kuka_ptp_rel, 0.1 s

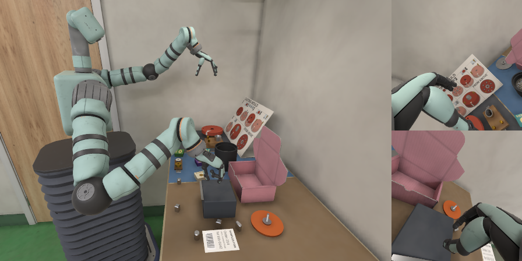R joints -12 49 24 128 67 -114 93, 334 -499 135, 6 6 -100, 65 -76 0, 14, tips 13 20 104, 13 58 105, 6 37 63. L joints 100 7 -24 56 82 -123 72, 563 -80 441, 0 0 -100, -94 34 0, 81, tips 13 10 103, 18 -89 104, 3 -90 105. Torso joints 316. Base. Camera 29 -917 509, 46 81 -36, 87 -49 0

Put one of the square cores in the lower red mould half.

R: PTP_REL {A1 -1.73, A2 -0.40, A3 1.45, A4 -2.59, A5 -1.59, A6 4.02, A7 -5.10}
R: GRIP(14.7)
